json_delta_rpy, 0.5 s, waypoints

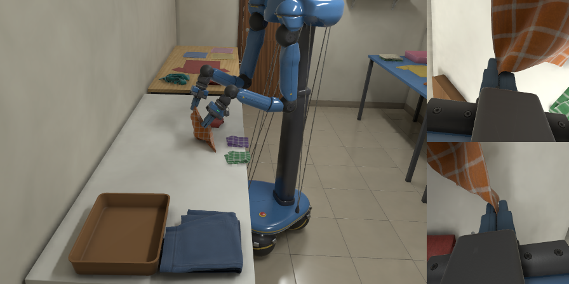R 509 -10 183, 37 14 -92, 93 0 37, 6. L 484 194 168, 63 1 -78, -78 -1 -63, 6. Base. Camera 825 1898 950, -20 -87 -45, -98 21 2

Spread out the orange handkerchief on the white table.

{"right": {"position": {"x": 47.4, "y": -8.5, "z": -39.2}, "rotation": {"roll": 0.0, "pitch": 3.7, "yaw": 0.0}, "grip": 0.00}, "left": {"position": {"x": 53.4, "y": -8.6, "z": -35.0}, "rotation": {"roll": 0.0, "pitch": -1.9, "yaw": 0.0}, "grip": 0.04}, "base": {"forward": 0.1, "left": -0.1, "turn_left": 0.0}}
